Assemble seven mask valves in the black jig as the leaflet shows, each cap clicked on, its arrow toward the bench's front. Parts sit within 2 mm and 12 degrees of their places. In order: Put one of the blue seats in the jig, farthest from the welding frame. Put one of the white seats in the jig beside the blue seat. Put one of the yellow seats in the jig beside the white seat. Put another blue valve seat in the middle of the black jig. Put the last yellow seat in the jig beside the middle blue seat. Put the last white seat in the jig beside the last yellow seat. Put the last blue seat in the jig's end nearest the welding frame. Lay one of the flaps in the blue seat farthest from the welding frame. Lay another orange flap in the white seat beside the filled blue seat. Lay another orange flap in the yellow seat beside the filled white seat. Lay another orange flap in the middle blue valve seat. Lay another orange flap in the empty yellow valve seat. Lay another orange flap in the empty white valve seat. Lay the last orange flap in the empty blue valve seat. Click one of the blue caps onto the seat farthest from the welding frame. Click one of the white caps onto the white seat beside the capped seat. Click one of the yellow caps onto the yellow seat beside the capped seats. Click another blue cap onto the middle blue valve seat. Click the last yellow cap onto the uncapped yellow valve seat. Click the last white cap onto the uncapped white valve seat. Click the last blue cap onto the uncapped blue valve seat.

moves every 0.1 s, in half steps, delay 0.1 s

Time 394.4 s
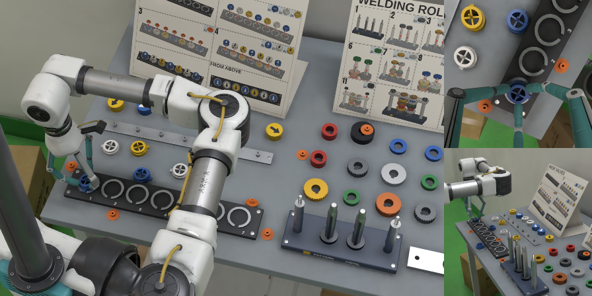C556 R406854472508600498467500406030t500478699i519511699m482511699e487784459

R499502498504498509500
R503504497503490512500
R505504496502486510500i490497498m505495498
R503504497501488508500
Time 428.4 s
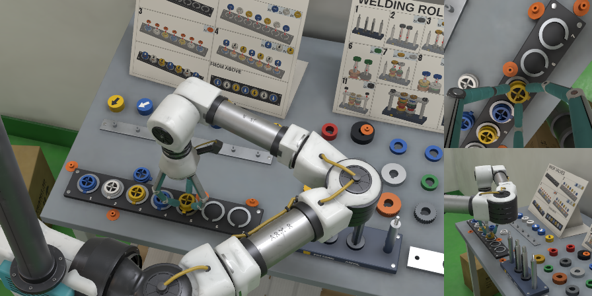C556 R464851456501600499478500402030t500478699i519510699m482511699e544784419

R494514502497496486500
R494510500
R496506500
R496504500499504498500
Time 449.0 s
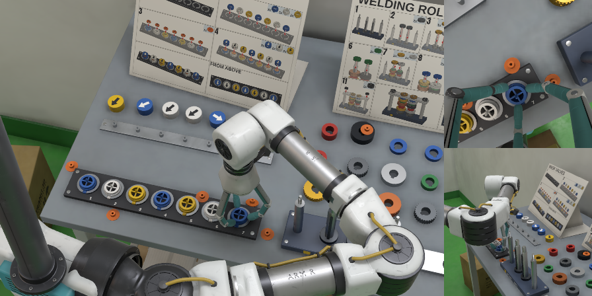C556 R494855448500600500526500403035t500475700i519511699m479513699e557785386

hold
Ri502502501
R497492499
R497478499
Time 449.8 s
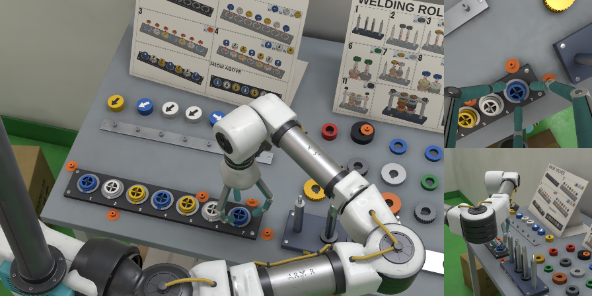C556 R495850448500600500526500403046t500470700i526515700m475515699e557783386

R596484574t500505500i495497500m504497500
R614494586i497498499
R621498592t500507498i492495497m507496498e497494510
R624498595499500498500t500502500i498499500m501500500
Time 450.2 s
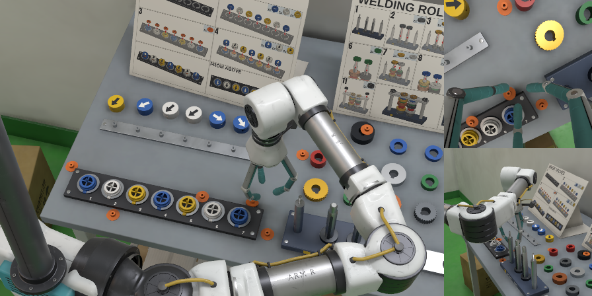C556 R511846461499600499526499403033t500476700i519511699m480511699e557782386

R624496595t500505499i494497499m506497499
R624498595t500498501i504502501m498501501
R624498595i503502501
R624498595
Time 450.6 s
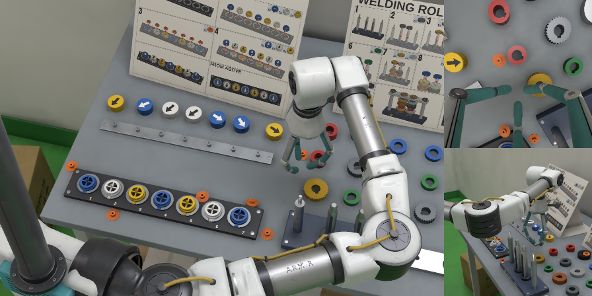C556 R532846476499600498526498403026t500480699i516509699m483510699e556781391

R624496595
R624496595
R621496594
R619496593502500495500
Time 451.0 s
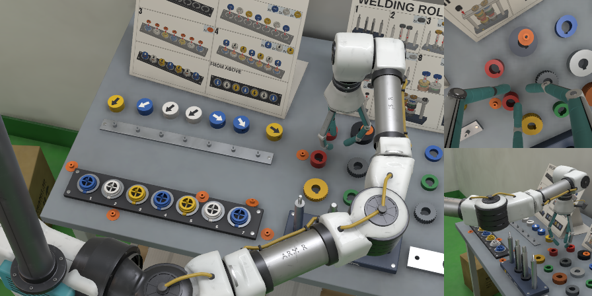C556 R553846492498600498526498403030t500478699i519511700m481511699e552781403

R599500577
R572508555
R540510531
hold
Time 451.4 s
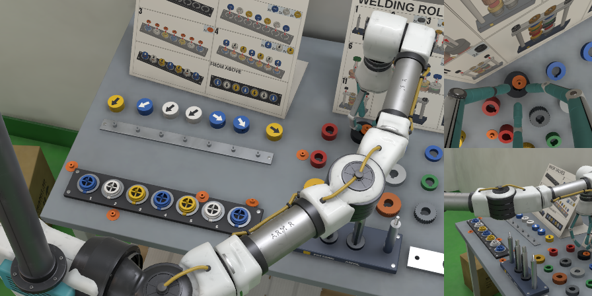C556 R568847504499600498525498403030t500478699i519511700m481511699e544779419

hold
hold
hold
R496500495500528500500t500502500i498499500m502499500
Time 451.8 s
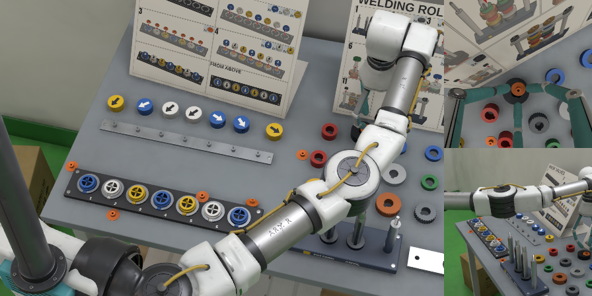C556 R571848506500600499526499403030t500478699i519511700m481511699e542779421

R495506493500554500500t500504499i495497499m504498499
R495518493500552500500t500502500i498499500m501499500
R494528496500532500500t500503499i496498499m503498499
R495534498t500499501i501501501m499501501
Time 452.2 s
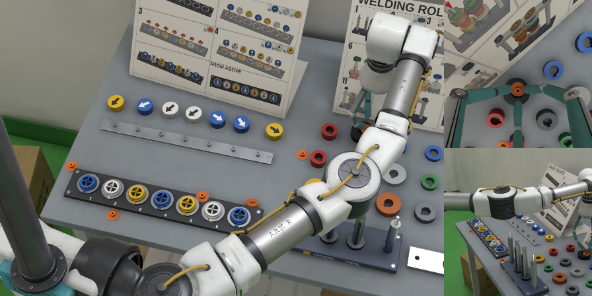C556 R570849505500600499505499400024t500481699i515509699m484509699e542780420

R495532498i501501500
R497524497m499501501
R497516497t500502500i499499500m502499500
Rt500505498i494496498m505497498
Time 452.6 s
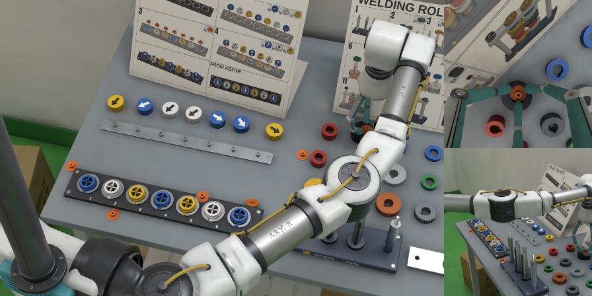C556 R570855505500600498500498400026t500480700i516510699m483510700e542783420

Rt500508498i489493497m510494497
Rt500511496i487492495m513493495
Rt500508498
Ri488494496
hold
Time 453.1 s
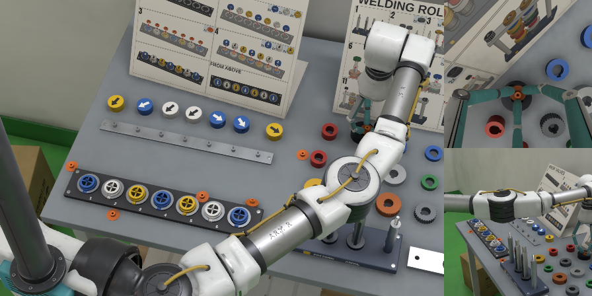C556 R570855505500600499500499400016t500486698i513507698m486507698e542783420

hold
R497484499
R496462500
R484438498
R465426493
R422442482500498500500
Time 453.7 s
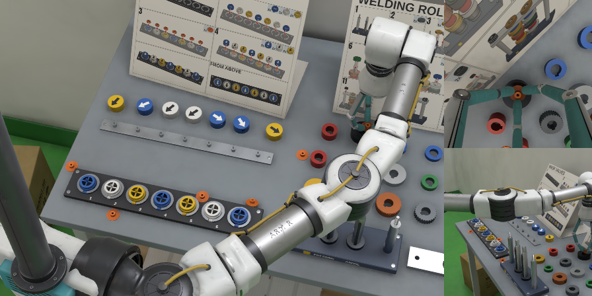C556 R570853505500600498500498400016t500487698i513507698m486507698e543781420

R382468474500494500500
R347488466500492500500
R330496462500492500500e521506466
R321498462498492501500
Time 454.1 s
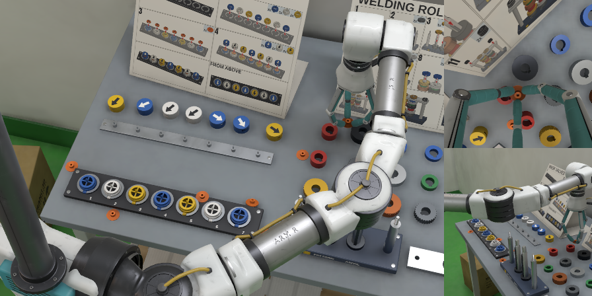C556 R554844502501600499502499400016t500487698i513507698m486507698e547779414

R319498462499492503500
R319498462499492503500
R321498462499492503500
R321498462499492503500
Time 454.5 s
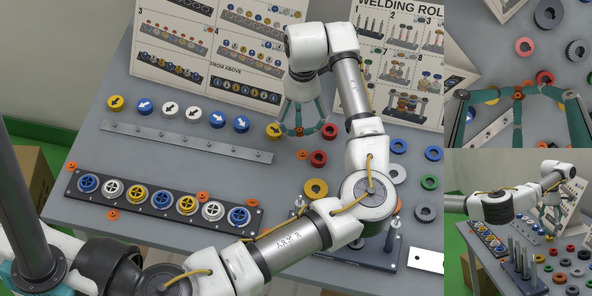C556 R526844496501600499507499400016t500487698i513507698m486507698e548780411

R321498462499492503500
R319498462499492503500
R321498462499492503500
R321498462500490500500
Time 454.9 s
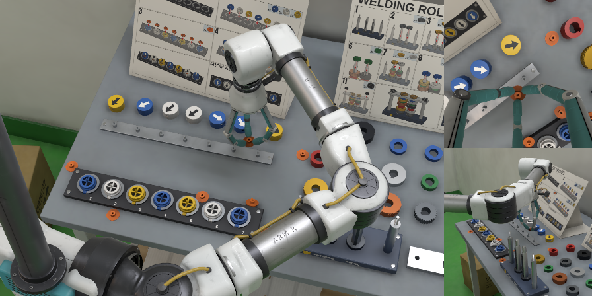C556 R500844491501600499511499401016t500487698i513507698m486507698e545781417

R321498462500490500500e445500574
R322498464500492500500
R322498464501492502500
R324500463499492503500
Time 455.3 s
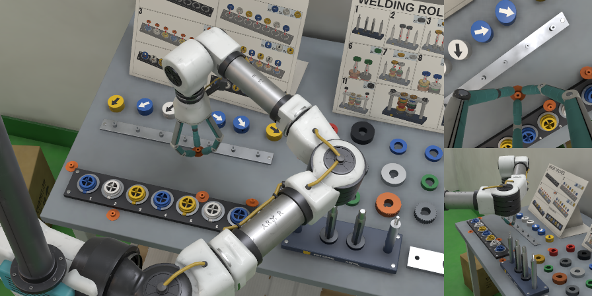C556 R467844484501600500516500401016t500487698i513507698m486507698e535781430

R323500461499492503500
R323500461500492500500
R323498461500492500500
R325498462501492502500
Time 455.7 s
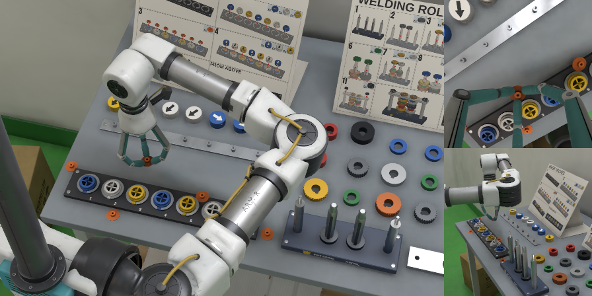C556 R442844479500600499520499402016t500487698i513507698m486507698e519781445

R338500466501492502500
R375514472501494502500
R415526480
R457526489501498502500
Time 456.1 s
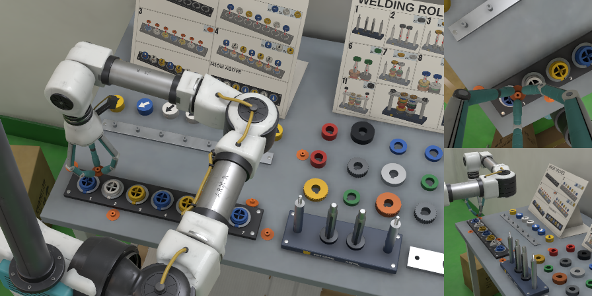C556 R412845473501600500525500403016t500487698i513507698m486507698e498781456

hold
R495504498
hold
hold
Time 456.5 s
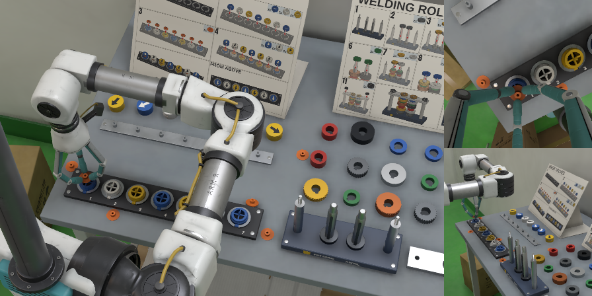C556 R407848472500600500526500403016t500487698i513507698m486507698e494783457

R497504499
R496510500498500501500
R496514500
R497512499
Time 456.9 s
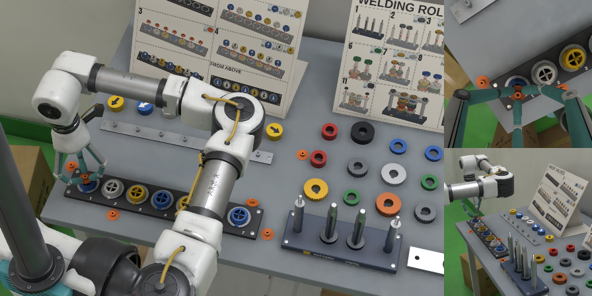C556 R407849472500600500526500403016t500487698i513507698m486507698e494784457

R497512499
R497512499
R497514499
R497512499
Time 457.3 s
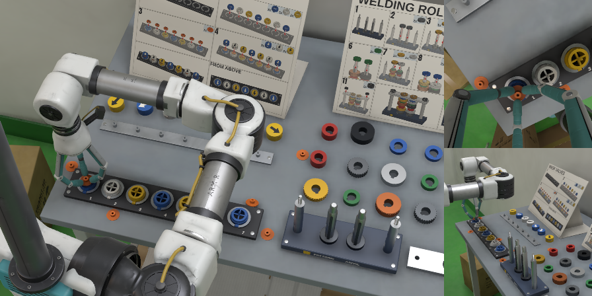C556 R407852472499600499526499403016t500487698i513507698m486507698e494785457

hold
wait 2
Rt500505498i490495496m510495496
Rt500500499i496499499m504499499
Rt500494501i504503501m497503501
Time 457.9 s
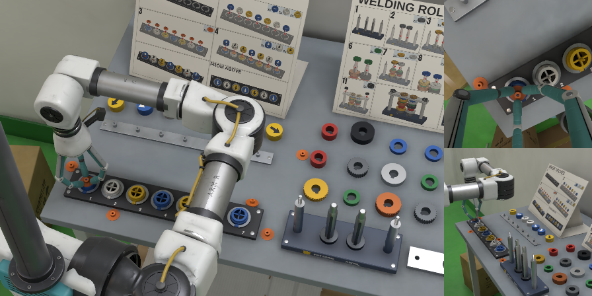C556 R407853472499600499526499403016t500486698i513507698m486507698e494786457

Rt500492501i506504501m495504501
Rt500493502i507505502m494505502
Ri507505502m495503501
R497494499m499501501
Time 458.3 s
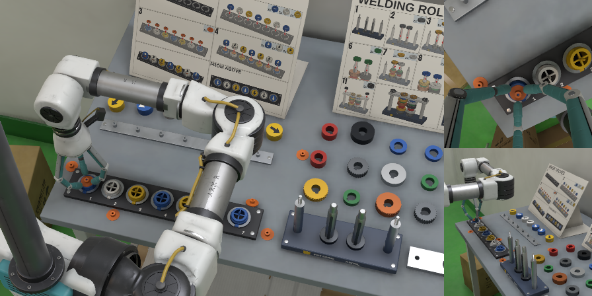C556 R406853472499600499526499403027t500479699i516509698m482510699e494786457

R498480501i506504502m500500499
R493466505i501501500m501500500
R486458512499500498500i498499500
R467468535i498498499
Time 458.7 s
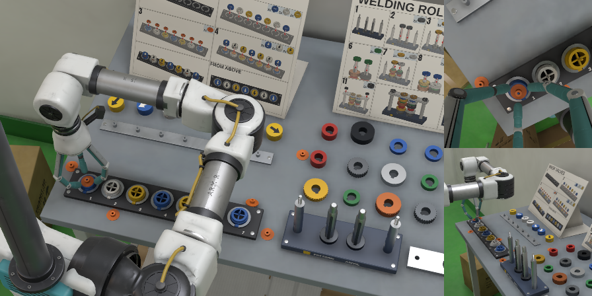C556 R407851472499600499526499403033t500478700i521513700m481511699e494784457

R440486571
R429510582
R439530569
R461532543
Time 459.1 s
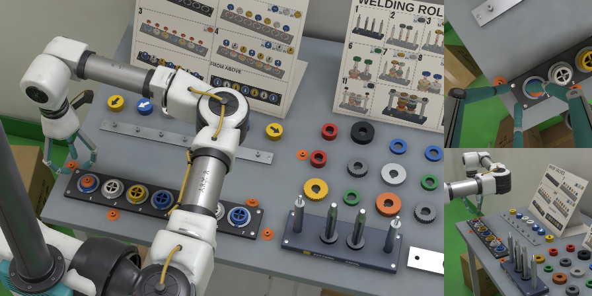C556 R399847481500600498526498403031t500478700i519511699m481511700e484782460

R482522520
hold
hold
hold
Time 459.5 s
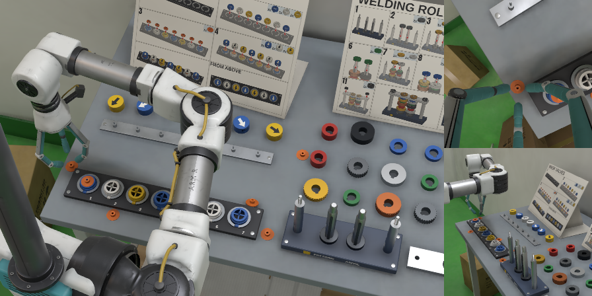C556 R394852486500600498526498403031t500478700i519511699m481511700e479784461

hold
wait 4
R501508497t500505500i496498500m505497500
R501516497502500499500
R501522497t500506500i496498500m505497500
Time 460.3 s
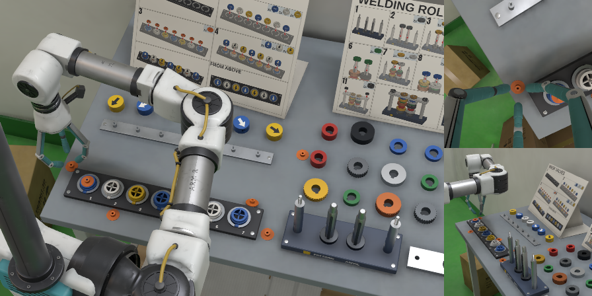C556 R395852486500600499526499403029t500479700i519510699m482511700e479784461

R499522498t500504500i496498500m503498500
R497522499t500503499i496498499m504497498
R497522499t500507497i491495497m510494496
R497520499t500501500i499500500m501499500
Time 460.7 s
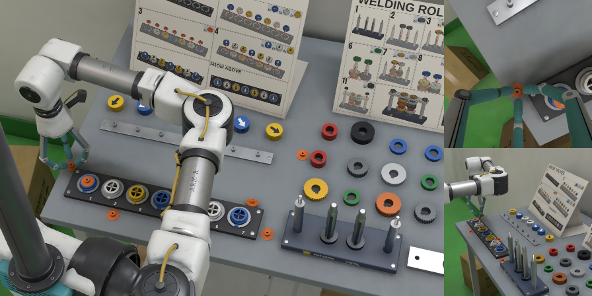C556 R395856486500600499526499403016t500486699i513507699m488507699e480786461

R499518498t500498501m497502501
R502512499m495503502
R506506504m497502501
R513502512
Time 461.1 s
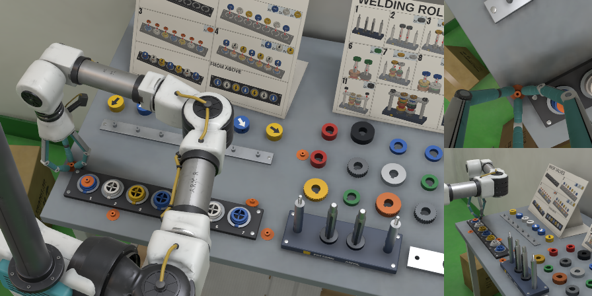C556 R395859486500600499526499403014t500487699i511507699m489506699e480787461

R518502519i501500501
R522502522t500499501
R519500520502500499500m500500501
R511496511
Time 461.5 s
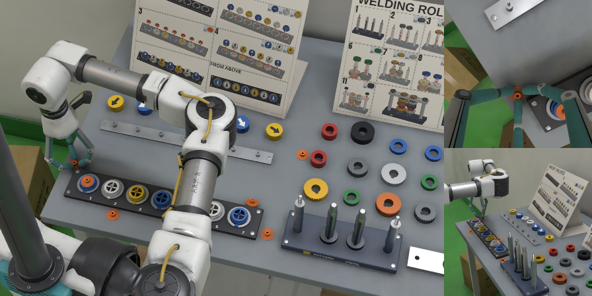C556 R397859488500600499526499404016t500486699i512507700m488507699e481787461

R501488502
R497480497
R494470496500500500500t500498500i502501500m499501500
R497464497497500499500t500492500i506504500m494504500
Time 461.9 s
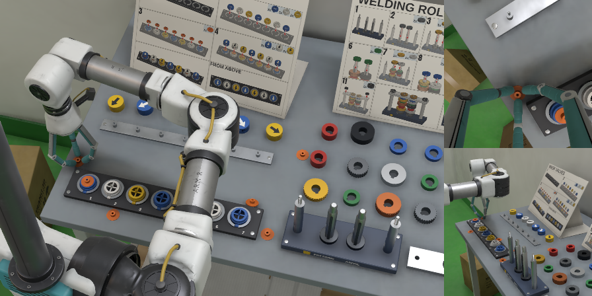C556 R399858490500600500526500403016t500486700i513507700m487507700e482786460

R497464499
R498472501
hold
hold
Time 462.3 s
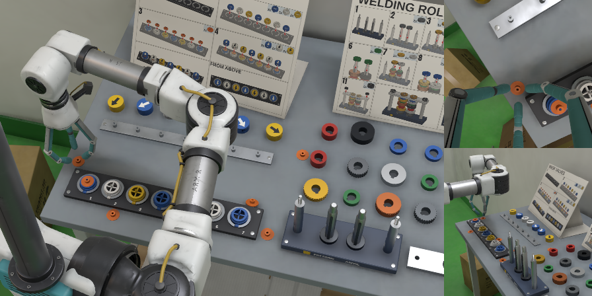C556 R398853490500600499526499403030t500478700i518511700m482511700e482784461

hold
hold
R499518496
R499538496
R499548496
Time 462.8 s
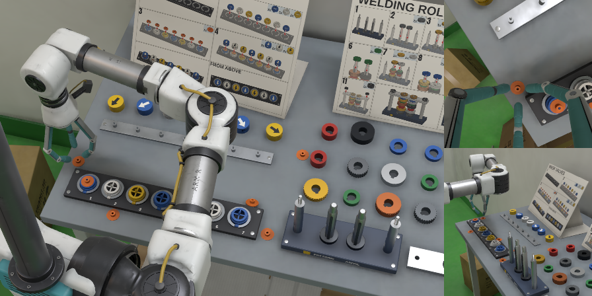C556 R398852490501600499526499404031t500478700i518511700m482511700e482784461

R499542498
R497530499
R499518498
hold
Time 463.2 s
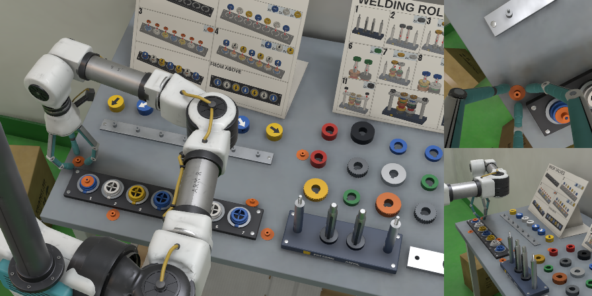C556 R398859490501600499526499404031t500478700i518511700m482511700e482787460

Rt500503500i497498500m503498500
R498510501497500499500t500503499i497498499m503497499
Rt500507498i491495497m509494497
Rt500511497i487492496m513492496
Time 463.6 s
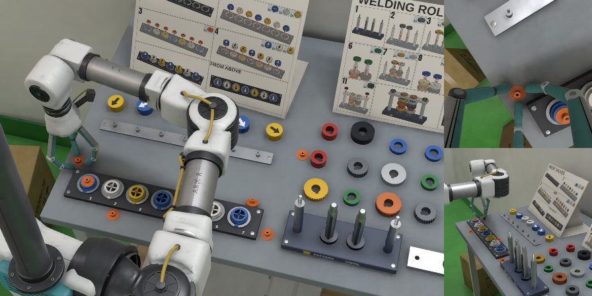C556 R398859490500600499526499403028t500479699i517510699m483510699e482787460

R499508496t500510497i488493496m511493496
hold
hold
hold
R499496498t500507499
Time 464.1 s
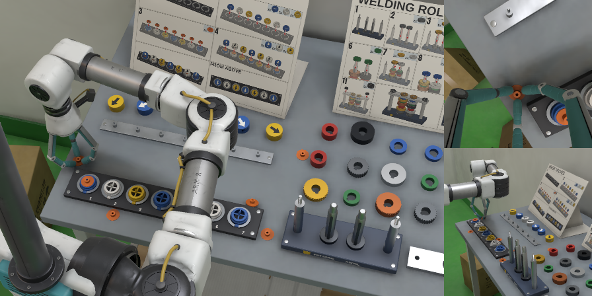C556 R398860490500600498526498403017t500484697i513506698m488506697e481788460

R500482496
R506456489
R519432477
R548420448502500499500
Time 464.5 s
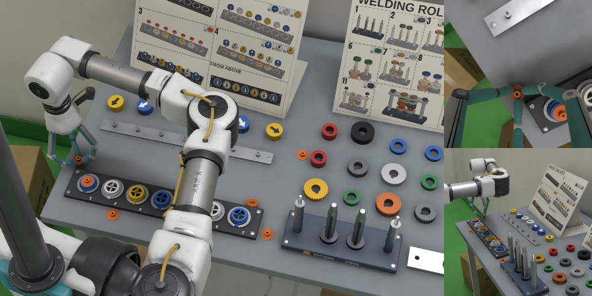C556 R399858489501600498526498403016t500485698i513507698m488507697e482786460

R578422419
R601444397503500501500
R606472393
R585504412
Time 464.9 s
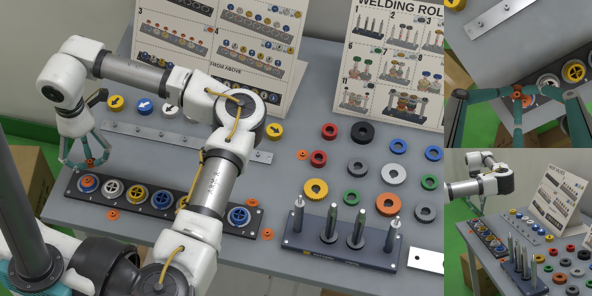C556 R409846479500600500526500403016t500485698i513507698m488507697e495780457

R556524441
R526526468
hold
hold
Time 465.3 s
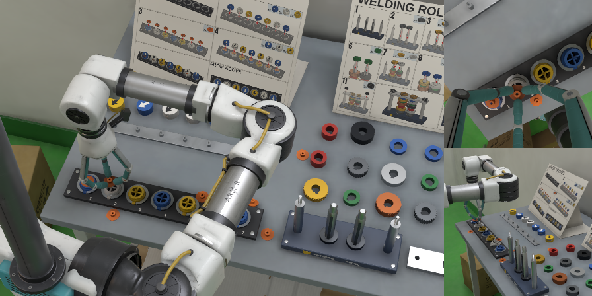C556 R421848467500600500526500403016t500485698i513507698m488507697e508782451

hold
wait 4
R498500501
hold
hold
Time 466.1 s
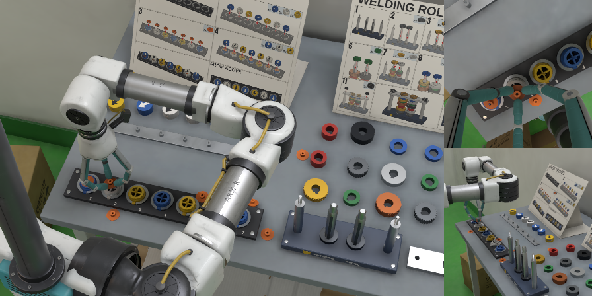C556 R421848467500600500526500403016t500485698i513507698m488507697e508783451

hold
R496504500
R495508498502500499500
R495512498
R496512500
